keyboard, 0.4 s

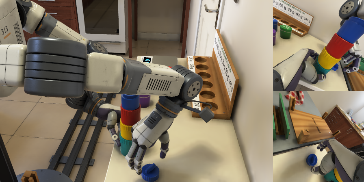R 35 525 482, 0 100 0, -83 0 -55, 66, tips 15 7 124, 24 88 125, 6 88 126, -10 40 66, -21 39 59. L -21 545 586, 35 46 -82, -92 0 -39, 58, tips 16 -11 124, 24 -84 125, 6 -84 125, -11 -43 56, -22 -42 51. Base. Camera 582, 0 54 84, 100 0 0

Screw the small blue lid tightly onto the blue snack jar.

R> f29 x13 thumb 0 4 0 index 0 -6 0 middle 0 -6 0 L> x15
